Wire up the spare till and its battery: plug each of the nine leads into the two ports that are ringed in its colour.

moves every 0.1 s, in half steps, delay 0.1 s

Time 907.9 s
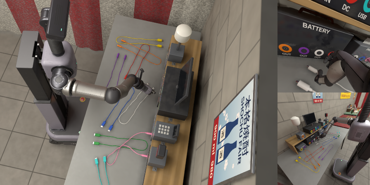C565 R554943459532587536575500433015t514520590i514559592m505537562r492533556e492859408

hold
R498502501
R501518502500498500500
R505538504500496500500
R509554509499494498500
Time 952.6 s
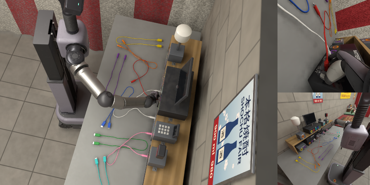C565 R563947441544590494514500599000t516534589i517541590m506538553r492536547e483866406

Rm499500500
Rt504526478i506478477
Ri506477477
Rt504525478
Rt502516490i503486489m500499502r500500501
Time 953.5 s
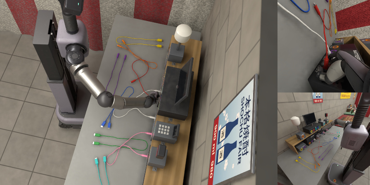C565 R563946441545589494514500599012t514522596i514558596m505537558r491534550e483866406

Rt499488499i499512499m500500504r501500505
Ri500502500r501500506
R508494501
R502480503r501501505
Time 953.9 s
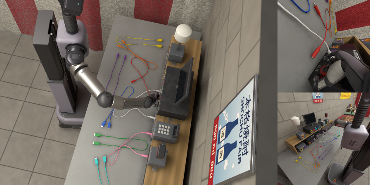C565 R563946440545589494514499599039t513505596i512576596m505537562r492532554e483866405

R496462505r500502505
R488446507r500503504
R478438506r500502503
R457438509
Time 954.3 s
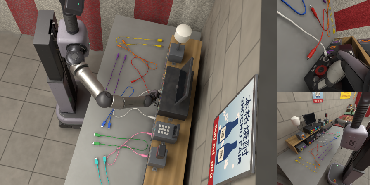C565 R563941441545589494514500599039t513504596i513574597m505537563r492534559e482863404

R437438512r500500497
R410440516r500499496
R389442521r500499496
R389450524e412470458
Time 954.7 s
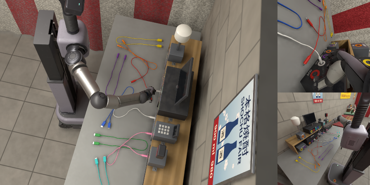C565 R551931443545589493515500599039t513504596i513574597m505537563r492534556e471853397

R403460523
R437474519
R467486512
hold
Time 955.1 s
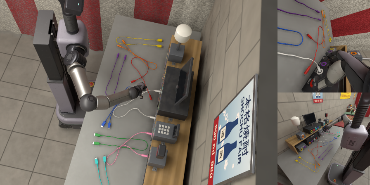C565 R539926446545589494515500599039t513504596i513574597m505537563r492534556e462851393

hold
hold
hold
R496498505500508500500t500503497i500496495
R497498510498516501500t501512495i501488495
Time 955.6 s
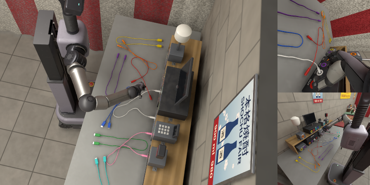C565 R538926446544589494515500599039t513504596i513574597m505537563r492534556e461851393

R495498514498524501500
R496498515499526498500t501510497i501490498e524444520
R493498518500526500500t500504499e525450521
R491500521500526500500i500496500e510484507
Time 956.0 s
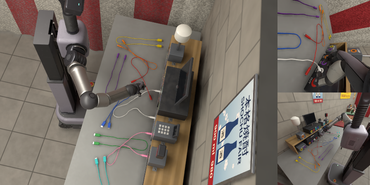C565 R538926447543589488527501596020t514516591i514561592m505537563r492534556e463846395

R488500528501536502500i500498500e489540488
R490500530500548500500t500501500e484568482
R494496529500558497500t500502500e493564488
R497492530498564494500t501505498i501494498m500500499r500500499e516544501
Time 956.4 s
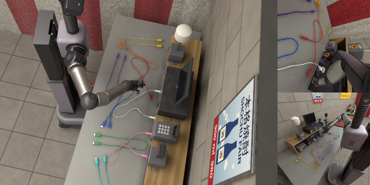C565 R535927452538590478547502588017t513518591i514559592m505537563r492534556e463850394

R494494539498578494500t500502500i500499500r499500500e554524523
R490494554498600494500t501506498i501494498m500500498r500500499
R488494568499620496500t500500501i499503501m500500501r500500501
R485494575500632493500m500500501
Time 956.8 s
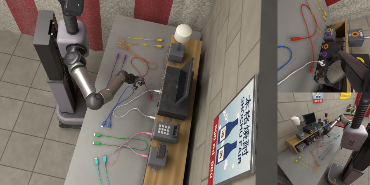C565 R534926456527589463578503563011t514522590i515555590m505537561r491534555e470853397

R484496576498638494500
R480500574496640495500i500501500
R480512564496640498500t500499500
R481528556494638499500
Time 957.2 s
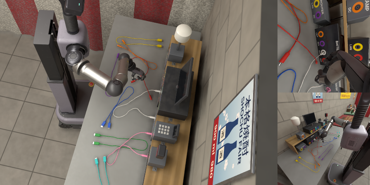C565 R531926467497589454600501495014t514521591i514558591m505537562r492534556e495855417

R486544545496636501500r500500499
R488556538494636502500
R488560534496616501500e534474631
R486560532497586500500
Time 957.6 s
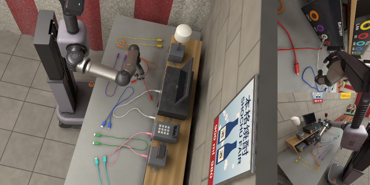C565 R528933475465588467571501429015t514520591i514558591m505537562r492534555e505864437

R492542526498554497500
Re507466564
R498510507
hold
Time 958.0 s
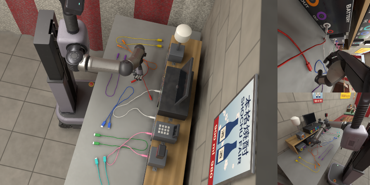C565 R527940479457587477546500411015t514520591i514558591m505537562r492534555e509861451

hold
hold
R497520500500496500500e503478528
R493540498500492500500
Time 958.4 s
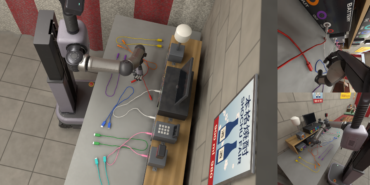C565 R527941479457587478546500411015t514520591i514558591m505537562r492534555e509861452

R492560496500490500500
R492568496500490500500
R495564496
R496552498e497538510
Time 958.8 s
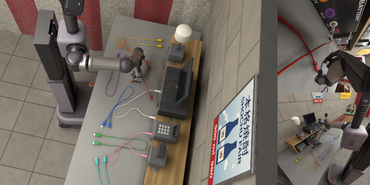C565 R526950478458587476550500413015t514520591i514558591m505537562r492534555e509861457

R497534500
hold
hold
Rt501504500i500496501
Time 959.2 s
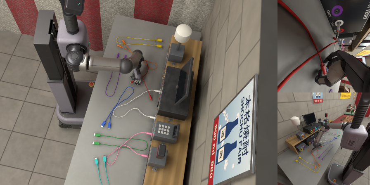C565 R526955478458587475551500414015t514520590i514559591m505537562r492534555e509866458

Rt501505500
hold
Ri501495500
hold
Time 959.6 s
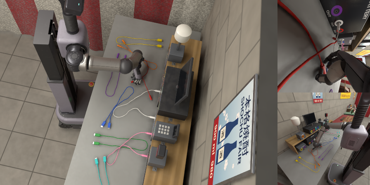C565 R526955478458587475551500414009t514525590i514557591m505537562r492534555e509866458

Rt500501500
Rt500496501i500496501
Ri500496501
Ri500496501
Rt500498500i500495500
hold
Ri500496500
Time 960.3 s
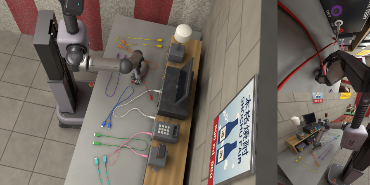C565 R526955478458587475551500414009t514523590i515551591m505537562r492534555e509866458

Ri500496501
hold
Ri500496501
Ri500496501
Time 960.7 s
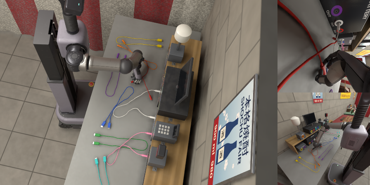C565 R526955478458587475551500414008t514522590i515549591m505537562r492534555e509866458

Ri500496501
Ri500496501
Ri500496500
Ri500496500
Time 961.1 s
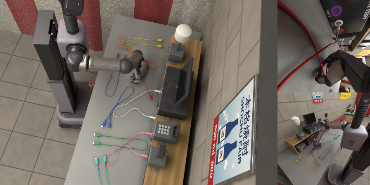C565 R526955478458588475551500414007t514522590i516546591m505537562r492534555e509866458

Rt500502500i500499500
Rt501507498i501496498m500500498r500500498
Rt501510496i501493496m500500497
Rr500500497
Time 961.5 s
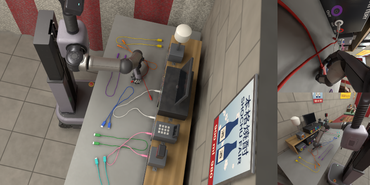C565 R526955478458587475551500414004t514524590i516546591m505537561r492534554e509866458

Rt501508497i502491496m500500497
Rm500500497r500500498
Rr500500498
Rm500500497r500500498
hold
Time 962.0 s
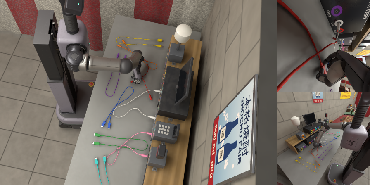C565 R526955478458587475551500414003t514526590i516546591m505537557r492534551e509866458

Rm500500498r500500498
Rm500500498r500501498
R497500502t501508496i502489494m500500498
R497484502t501510495i502488493
R497462502m500501499r500501499
R500436500505504504500t501508496i502489494m500501499
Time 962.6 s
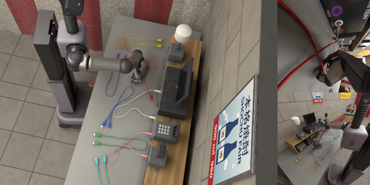C565 R526954478458587475551500414003t514526590i517546591m505537554r492535548e509864458

R500420497513508508500t500504498i500492496r500501499e500446453
R503408490530510520500t501503498i501493496r500501499e492440421
R507408485544504530500t500503498i501493496e487444403
R509428479536470526500e484448417
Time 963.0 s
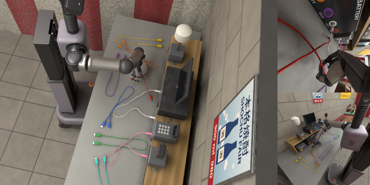C565 R526942478452587485548511413004t515526590i516546592m505538553r492536547e508855448

R510456473521434515500i501493496e485454442
R509482471506404501500e486458461
R509494471497392492500i502492496e486462468
R508500470496386488500t500505498i502491495e482462459
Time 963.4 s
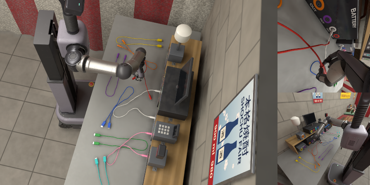C565 R527935474449584483567525430004t515526590i516546592m505538553r492536547e506850441

R507502465498386487500t500506497i502490494e477464452
R504502465499384486500t501507496i501489493e471466440
R504502465502384486500t501509495i500488492e461466427
R505502462504384485500t501510495i502487491e450472411
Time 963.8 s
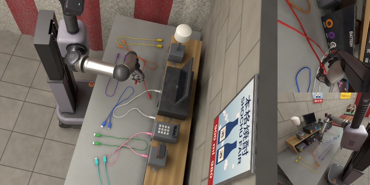C565 R530936468475587457596519481003t514526590i516546592m505538553r492536547e503844434

R505502462505386486500t501510495
R502502466507394490500
R502502469507404492500
R502502472508410494500e408532387
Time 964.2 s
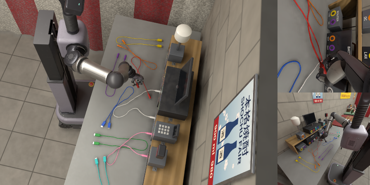C565 R532936461509588454591512540003t514526590i516546592m505538553r492536547e494840420

R502502466510406493500e384556374
R509506459510398493500e384554389
R525512450511396492500e424526437
R544522448512402493500e485500489
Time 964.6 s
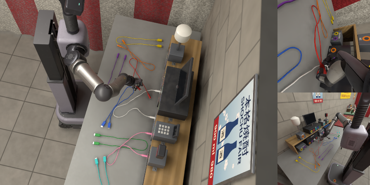C565 R533937455534590472554506584003t514526590i516545592m505538553r492536547e476846401

R565530453511428495500e532496524
R575536460506456495500e557504540
R574536469
R565532477t500506497i501491494
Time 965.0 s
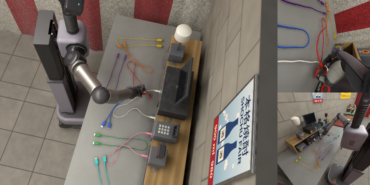C565 R543943448543590491520501598003t514526590i516545592m505538553r492536547e481846405

R544522485t500503499i500493496
Ri500493496
hold
hold
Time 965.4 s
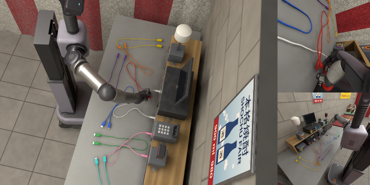C565 R550946446544589492518500598004t514525591i515546592m505538553r492536547e485848408

hold
R504498502
R522496499e521494522
R539496496500502500500e533494535
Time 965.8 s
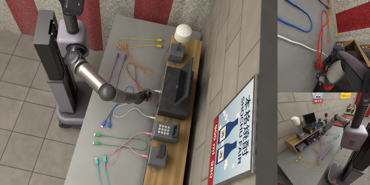C565 R551946445544589492518500598004t514525591i516546592m505538553r492536547e486848409

R551494495
R552494494500504500500
R544494495
R531496495
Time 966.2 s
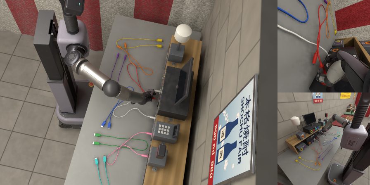C565 R558946444544589491519500598004t514525591i516546592m505538553r492536547e491848413

R518498497
hold
Rt500505497i502492495
Rt499506497i502491494
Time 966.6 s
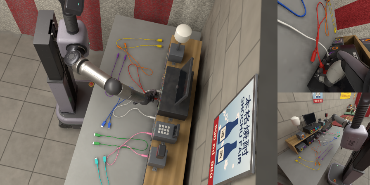C565 R560946444544590491519500598004t515525591i516546592m505538553r492536547e493848416

Rt499508496i502490493
R503498500t499509496i501489493
Rt500511495i502487492
R506498498
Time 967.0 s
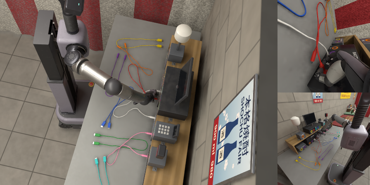C565 R560946444544590491519500598004t515526590i516546591m505538553r492536547e493848416

R510498497i503487491
Rt500510495
hold
hold
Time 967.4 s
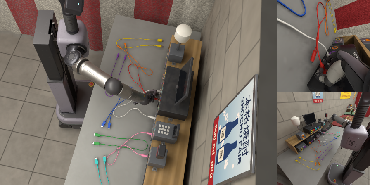C565 R561946444544590491519500598003t515526590i516546592m505538553r492536547e494848417

hold
hold
hold
hold
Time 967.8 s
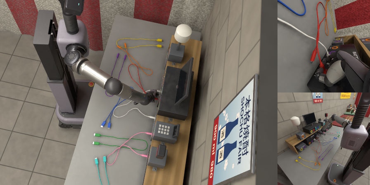C565 R561946444544590491519500598003t515526590i516546592m505538553r492536547e494848417

hold
R511498495t501517491i505481485r500500501
R514498492t502524484i506476477
R519496489t502525484i506476476
R523496488t503526483i507474475
Rt502526483r500500499
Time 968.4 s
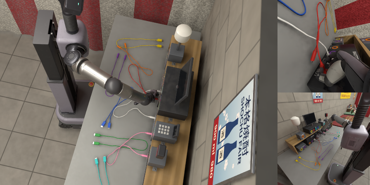C565 R561946443543590492519500598003t515527590i516546592m505538553r492536548e494849417

Rt502525484
Rt503525483i506474477
hold
hold
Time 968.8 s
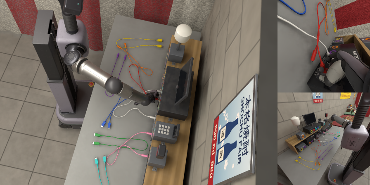C565 R562946443543590492519500598001t516528589i516546592m505538553r492536547e495849418

hold
R517500493
R519500491
R519500489
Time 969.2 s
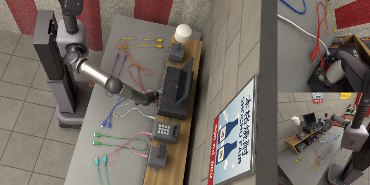C565 R562946442544590492519500598001t517529588i516546592m505538553r492536547e495849418

R518496487
R517498490
R518500494
R514502499
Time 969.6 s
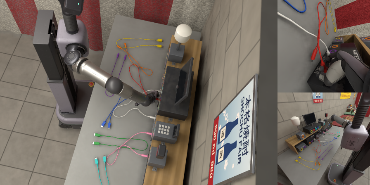C565 R563946442544590492519500598000t517529588i516547592m505538553r492536547e495849418

R513502501
R512500499
R511498495
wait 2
R511496495
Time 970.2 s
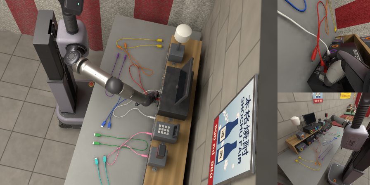C565 R563946442544589492519500598000t517529588i516547592m505538553r492536547e495850418

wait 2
R504498499
R498498504
R496498505
hold
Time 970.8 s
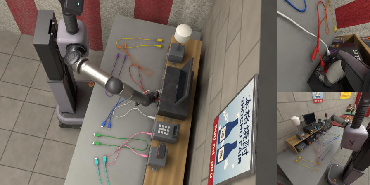C565 R563946442544589491519500598000t516529588i516546592m505538553r492536547e495849418

hold
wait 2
Rt501513493i503484490
Rt500500499i500499500
Rt500499500i500501500
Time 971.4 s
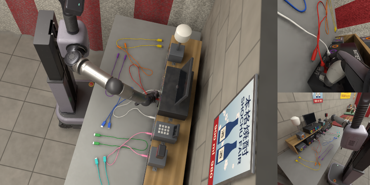C565 R563946442544589491519500598001t516529588i516546592m505538553r492536547e495849418

Rt500497499i500502499
Rt500496500i500503499
Rt499492502i499509499m500499502r500499502
Rt498490503i498511499m500499506r500498505
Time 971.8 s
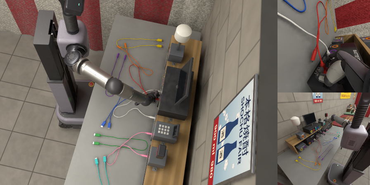C565 R563946443544589491519500598006t516526588i515549592m505538553r492536547e495849418

Rt498494501i499508499m500498506r500498506
Rt499500500i500503499m500499506r500498505
Rm500500504r500500504
R491488501m500501503r500500503
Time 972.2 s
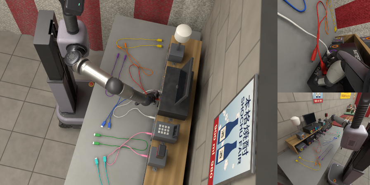C565 R563946443544589491520500598016t514519590i514559591m505536560r492533553e495849418

R478470504
R456448507
R429430512m500500501
R406418517500502500500
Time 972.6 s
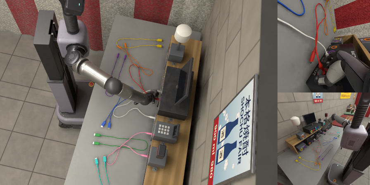C565 R560943443544589491520500598015t514520590i515559591m505537562r492534555e493845416

R388412520501506502500
R386420514504528505500t499499500i499501500
R394438501507566512500e368494411
R408460486511600519500t500498500
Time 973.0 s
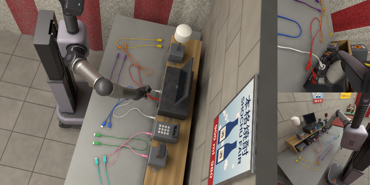C565 R543929445543590488527500596016t514520590i514559591m505537562r492534555e474833404

R425476475516624523500i500501500
R438488466521636522500
R448492459524642520500
R452496451525646514500
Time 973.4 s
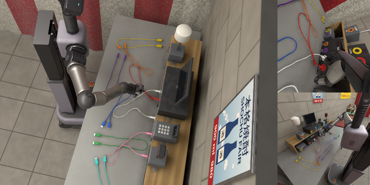C565 R532926442523595477573498568017t514518590i514560591m505537562r492534555e458845393

R455496449528648507500
R456496446528648502500
R456498446529646496500
R456498446527646490500
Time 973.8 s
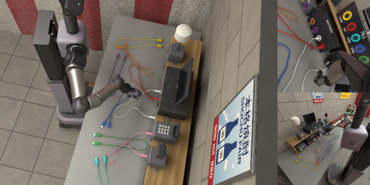C565 R523925433499599485599499487018t514518590i514560591m505537562r492534555e453854391

R452498448524646485500
R449498451520646480500
R445498451515646477500
R441498454511646475500
